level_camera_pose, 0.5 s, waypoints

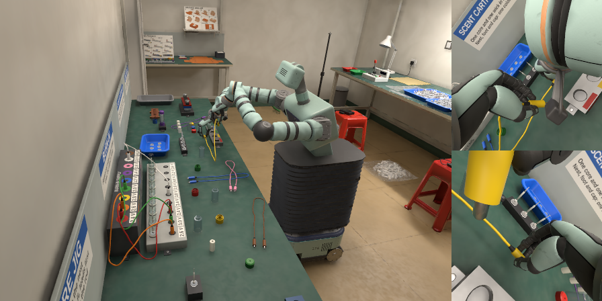R -87 693 1555, -1 100 1, -96 -1 -29, 7, tips 12 26 105, 20 46 105, 4 46 106. L -13 584 1492, 9 99 5, 100 -9 -1, 6, tips 12 -30 104, 19 -49 105, 5 -48 105. Base. Camera 747, 2 45 89, 100 -5 0
R478673639499600501404499471007t500500500i500500500m500500500 L497646623509599505600491499006t500500500i500500500m500500500 B500500500

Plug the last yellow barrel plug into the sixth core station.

R471672651499600501404499470000t502518494i498492497m500492496 L490646633509599505600491499000t502489497i499505498m500504498
